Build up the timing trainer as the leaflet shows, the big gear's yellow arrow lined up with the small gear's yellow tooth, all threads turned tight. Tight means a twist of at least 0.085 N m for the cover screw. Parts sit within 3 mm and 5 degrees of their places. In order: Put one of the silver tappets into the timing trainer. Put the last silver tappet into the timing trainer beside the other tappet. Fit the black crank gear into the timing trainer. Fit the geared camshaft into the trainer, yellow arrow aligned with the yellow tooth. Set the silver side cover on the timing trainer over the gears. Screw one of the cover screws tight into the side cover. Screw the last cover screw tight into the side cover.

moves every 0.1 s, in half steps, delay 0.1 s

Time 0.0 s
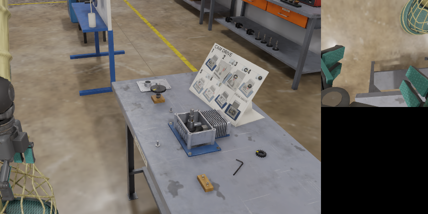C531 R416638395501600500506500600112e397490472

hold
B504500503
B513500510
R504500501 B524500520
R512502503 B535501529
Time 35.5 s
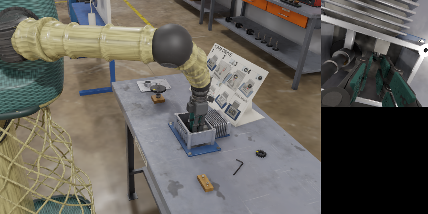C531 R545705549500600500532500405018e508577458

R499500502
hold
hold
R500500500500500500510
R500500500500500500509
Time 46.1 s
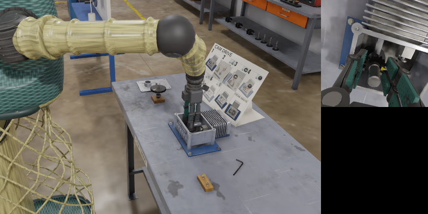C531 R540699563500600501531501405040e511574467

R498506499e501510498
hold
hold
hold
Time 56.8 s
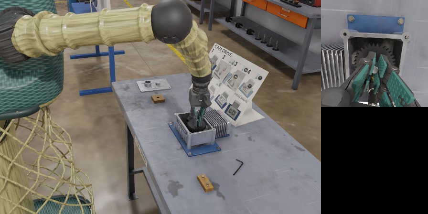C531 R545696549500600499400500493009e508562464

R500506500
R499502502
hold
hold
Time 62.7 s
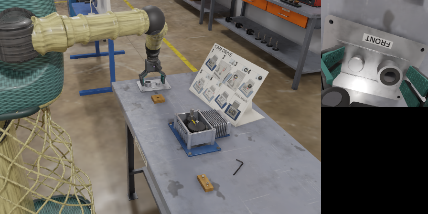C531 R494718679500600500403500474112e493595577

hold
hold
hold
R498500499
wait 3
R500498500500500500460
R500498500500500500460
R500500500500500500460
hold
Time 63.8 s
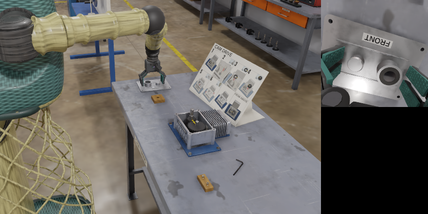C531 R494717679500600500403500474112e493595577

hold
R500500500500500500460
R498500499500500500460
R498500499500500500490
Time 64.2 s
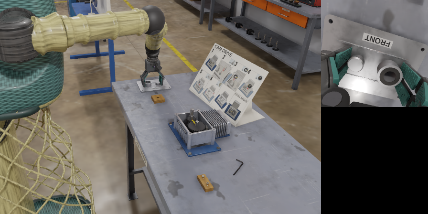C531 R494718679500600500403500474093e493595577

R500500500500500500490
R500500500500500500490e501508498
hold
hold
hold
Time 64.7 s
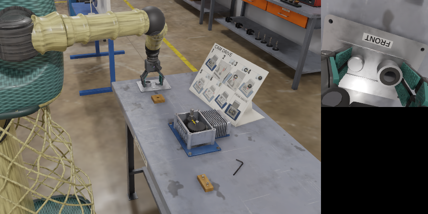C531 R494718679500600500403500474093e493596577

hold
hold
R501482498
R502462492500502500500
R513440468500512500500
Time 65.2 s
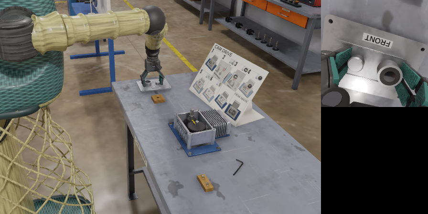C531 R494716678500600500403500474093e493595576

R523426440500522500500e536428446
R536426416500528500500e542424422
R539434403499532502500e540426416
R541442397499536502500e537430413
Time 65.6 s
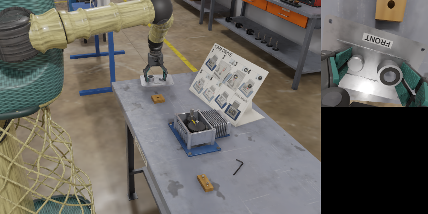C531 R499702665501600501400501491093e499581566

R543446398498538501500e531432411
R542452393498538501500e527440410
R543454391498538499500e521440408
R545456390500538500500
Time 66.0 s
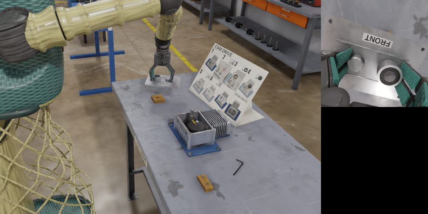C531 R508692643500600500402500519093e506566546

R545460392499538502500
R543462391498538501500e509452407
R543464390498538499500e505456406
R545466390500538500500e501458407
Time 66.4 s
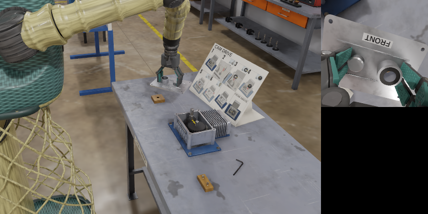C531 R517684619500600500411500546093e509554526

R546468388500540500500e497460406
R544470388498540499500e494464409
R544476388498540499500e492470411
R545478390500540500500e489476412
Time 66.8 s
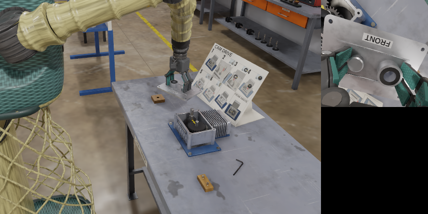C531 R527678595500600500429500570093e509546506

R545482390499540502500e487478413
R544486388498538501500e485482419
R543494391498538499500e484486423
R536506406498532499500e488498439
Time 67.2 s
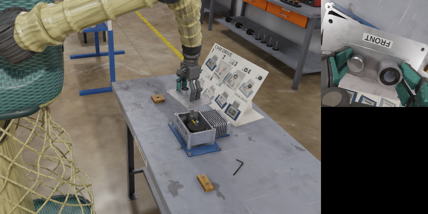C531 R537676571499600500452499588093e506541486

R529516427498526499500e495506459
R519522455498516499500
R510522480500508500500
R502514494
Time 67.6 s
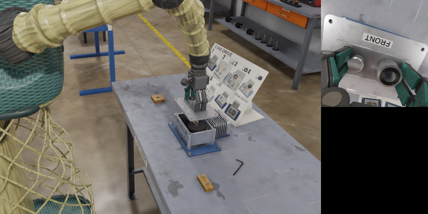C531 R542680557499600500468500595093e504542476

hold
R498494501499500498500
hold
hold
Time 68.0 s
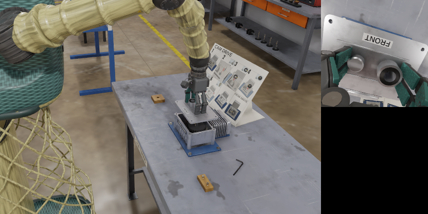C531 R542682557500600500469500595093e505543476

hold
hold
R498506499
R498516499
R498522499498502499500
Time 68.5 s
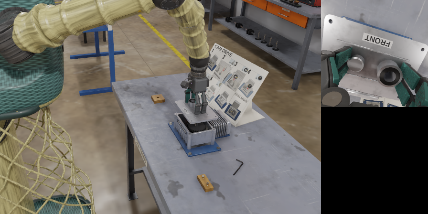C531 R542683557500600500468500595093e505543477

R500522500e508518508
R498522499e507518504
R498522499
R498520499
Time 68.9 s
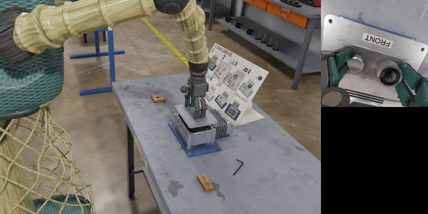C531 R542688557500600499469501595093e507547479

R498516501
R499512504
R499510502
R498508499
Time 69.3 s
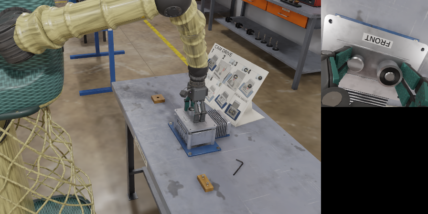C531 R542693557500600499469501595093e508549481

R498508499
R498506501
R499504502
R500500500
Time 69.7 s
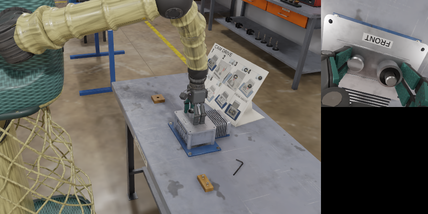C531 R542696557500600499469501595093e509551482

hold
hold
R498500499500500500519
hold
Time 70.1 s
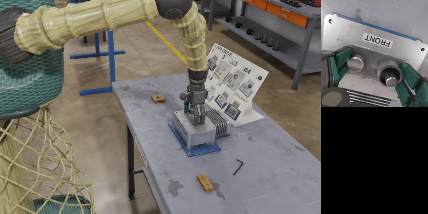C531 R542696557500600499469501595093e509551482

hold
R499500502
hold
hold
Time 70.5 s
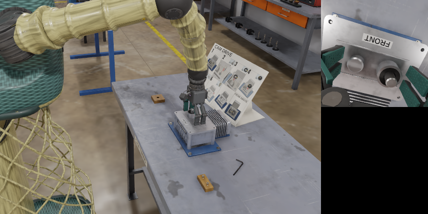C531 R542696557500600499469501595112e509551482

hold
R500482500
R501462498e491482481
R501442488
R502436469499498502500
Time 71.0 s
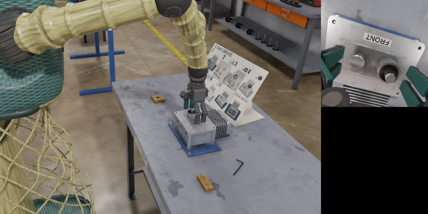C531 R543693557500600500469501595112e508549480

R506442441499496502500e473470432
R509460415500494500500e470482415
R512484396500494500500e469496408
R515502388500494500460e469508408
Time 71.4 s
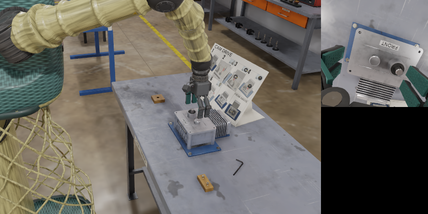C531 R544681545500600500467500594112e502543466

R513518385499494502460e472518413
R513524387499494502460e472522420
R512532389498494499460e473526426
R512538391498494499460e474530430
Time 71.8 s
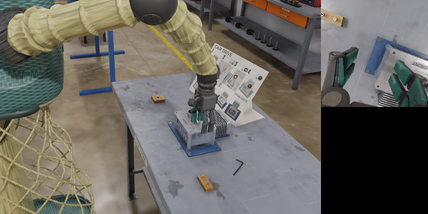C531 R547684520499600500462499593068e495546446

R511542393500494500470e476534437
R512546396500494500500e477536442
R511552399498494499500e478540446
R511554401498494499500e480540453
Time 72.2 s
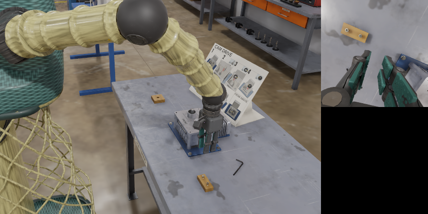C531 R549693497499600501458499591026e489553432

R508552419e485540463
R507546438499498498500e492530477
R503540459499498498500
R501528480
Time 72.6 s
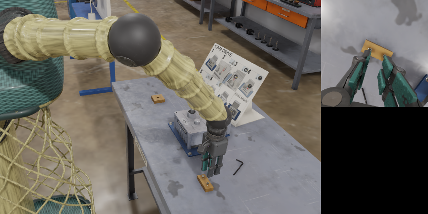C531 R551704478500600500455500589026e486562423

R500514494
hold
R499498502500500500500
hold
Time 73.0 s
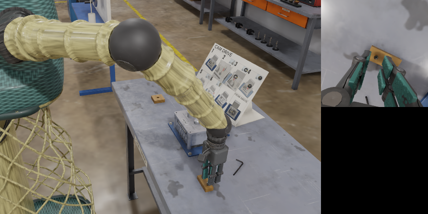C531 R552708475500600500454500589026e486564423

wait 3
R499498502
hold
R499498502
hold
hold
R499508502500498500500
R499518502500496500500
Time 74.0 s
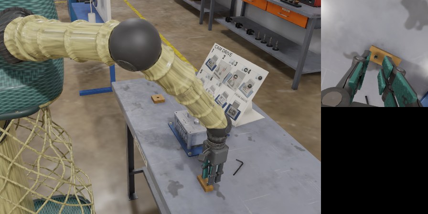C531 R552708475500600500454500589026e487564423

R500520500
R500514500
R498506501
hold
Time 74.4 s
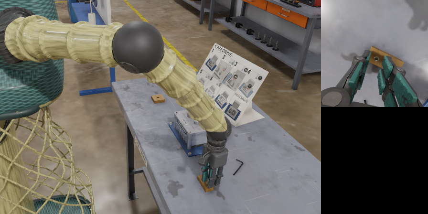C531 R552712475500600500453500588026e488566425

hold
hold
R500500500
R500502500500500500474
R500500500
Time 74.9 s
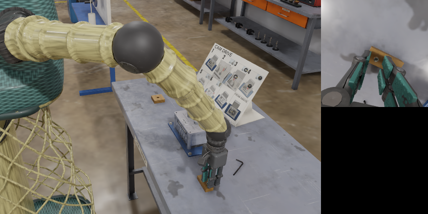C531 R552712475500600500453500588026e488566425

hold
hold
hold
hold
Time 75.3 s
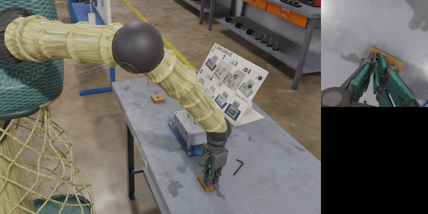C531 R552712475500600500453500588008e488566425

hold
R499490502
R499478502e489490489
R498464501e485486486
R497456503500496500500e485480487
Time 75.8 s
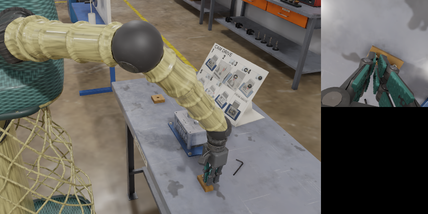C531 R552710475500600500453500588008e487565424

R502454515500480500500e490480493
R505458528499460502500e494484498
R505460543498436501500e502490507
R508464554500416500500e510496515
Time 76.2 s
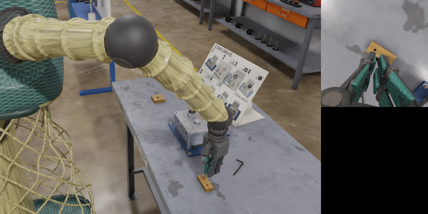C531 R552702477500600500444500583008e485561422

R508468560500406500500e515496521
R508472562500404500500e515496521
R508476562500404500500e518502524
R508478562500404500500e518504524
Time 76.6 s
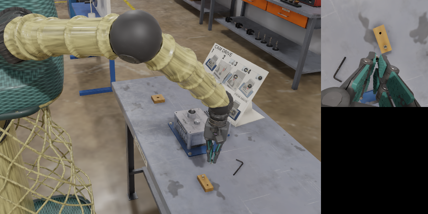C531 R554694490500600500403500524008e487560426

R508480562500402500500e520504526
R508482562502402501500e520506526
R508484562502402501500e521508529
R508484562500404500500e521506531
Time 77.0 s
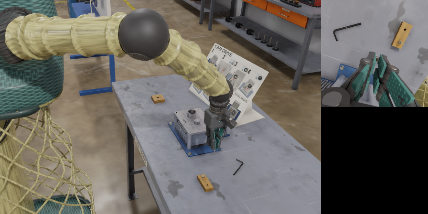C531 R556690504500600500412499453008e492561431

R508486562500402500500e521506531
R508488562500402500500e521508531
R507490564502402499500e522510533
R506494562502402501500e521512535
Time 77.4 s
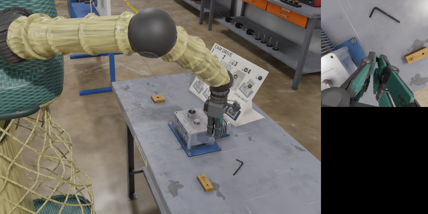C531 R558687517500600500466499406008e496562439

R508494560500402500500e521514535
R508498560501404498500e523518537
R505502555501416498500e519514534
R504508545500430500500e517516530
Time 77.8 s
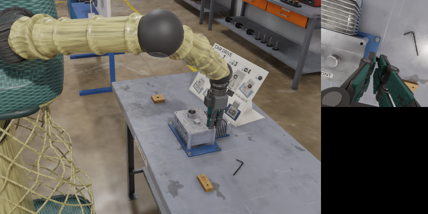C531 R559686529499600500529500404008e501565446

R504512530500452500500
R503516519502470501500
R499512510502484501500
hold
